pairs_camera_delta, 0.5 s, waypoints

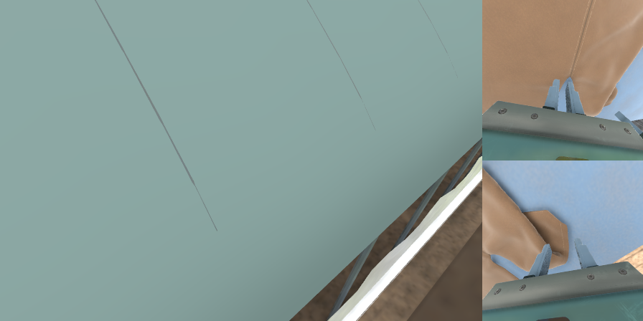R 54 -100 1616, -2 75 66, -99 7 -11, 45. L 324 -143 1673, -25 84 48, -73 16 -66, 14. Base. Camera 1065, 2 -75 -66

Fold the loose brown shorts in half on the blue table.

R: position x=-2 y=+43 z=+37 rotation rx=-0.1 ry=+3.7 rz=+3.4 | L: position x=-12 y=+60 z=+17 rotation rx=-2.3 ry=-1.3 rz=+1.5 | base forward=+0 left=+0 turn_left=+0.0
